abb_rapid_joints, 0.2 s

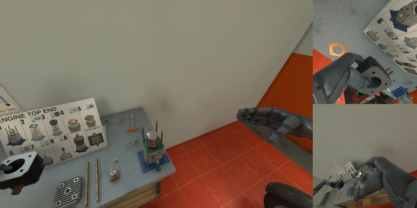R joints 25 127 -62 117 33 61 137, 280 -350 371, 0 98 -18, 100 -1 -6, 96, tips 15 -12 123, 21 106 124, 4 106 125, -13 107 122, -28 104 102. L joints 93 87 -107 75 122 -82 79, 357 508 165, 10 -90 -42, 6 -42 91, 39, tips 16 -25 123, 23 -80 125, 5 -79 125, -10 -43 56, -22 -42 51. Torso joints 383. Base. Camera 77 -10 639, 79 -12 -61, -15 -99 0
T_ROB_R: MoveAbsJ [25.0,126.9,-61.6,117.1,33.2,60.9,136.8], vmax, fine, tool0;
T_ROB_R: g_MoveTo 96.0;
T_ROB_R: Set_thumb [15.0,-12.1,123.1];
T_ROB_R: Set_index [21.1,105.7,124.2];
T_ROB_R: Set_middle [4.0,106.3,125.3];
T_ROB_R: Set_ring [-12.5,106.9,121.6];
T_ROB_R: Set_little [-28.1,104.4,102.2];
T_ROB_L: MoveAbsJ [93.3,87.3,-106.7,74.6,121.9,-82.0,78.6], vmax, fine, tool0;
T_ROB_L: g_MoveTo 39.4;
T_ROB_L: Set_thumb [16.4,-25.1,123.0];
T_ROB_L: Set_index [22.9,-79.8,125.3];
T_ROB_L: Set_middle [5.3,-79.3,125.4];
T_ROB_L: Set_ring [-10.1,-42.5,55.5];
T_ROB_L: Set_little [-21.8,-41.5,50.7];
Set_torso [383.1];
Set_base [0.0,0.0,0.0];

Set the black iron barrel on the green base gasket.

T_ROB_R: MoveAbsJ [25.0,126.9,-61.7,117.2,33.2,60.9,136.7], vmax, fine, tool0;
T_ROB_R: Set_thumb [14.9,-12.0,123.1];
T_ROB_R: Set_middle [3.9,106.3,125.3];
T_ROB_R: Set_ring [-12.6,106.7,121.6];
T_ROB_L: MoveAbsJ [97.1,89.4,-101.7,83.0,119.9,-85.9,88.3], vmax, fine, tool0;
T_ROB_L: g_MoveTo 24.9;
T_ROB_L: Set_thumb [19.5,-60.0,109.0];
T_ROB_L: Set_index [21.1,-52.4,119.2];
T_ROB_L: Set_middle [5.0,-52.8,117.3];
T_ROB_L: Set_ring [-10.6,-42.1,55.7];
T_ROB_L: Set_little [-21.4,-41.5,50.7];
Set_base [0.0,-0.1,0.0];
